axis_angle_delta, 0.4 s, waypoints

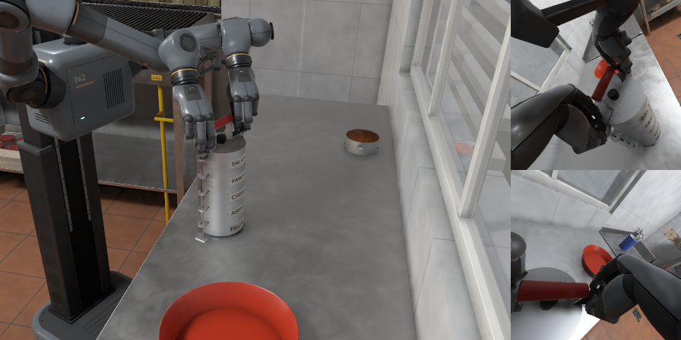R 575 -112 268, 0 0 -100, 81 -59 0, 20, tips 17 28 123, 25 65 124, 6 64 124, -14 43 56. L 578 36 268, 0 0 -100, -77 64 0, 20, tips 17 -28 123, 25 -64 125, 6 -65 124, -14 -43 56. Base. Camera 1217 -935 764, -45 75 -47, 85 53 3

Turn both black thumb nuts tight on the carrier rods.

right position: 0.0 0.0 0.0; rotation: 0.03 0.04 1.00 10.8; gripper: 2.4; thumb: 0.0 -0.1 0.0; index: 0.0 0.2 0.0; middle: 0.0 0.3 0.0; ring: 0.0 0.0 0.0
left position: 0.0 0.0 0.0; rotation: -0.01 0.06 1.00 0.5; gripper: 2.5; thumb: 0.0 0.2 0.0; index: 0.0 -0.3 0.0; middle: 0.0 -0.3 0.0; ring: 0.0 0.1 0.1
base: 0.0 0.0 0.0
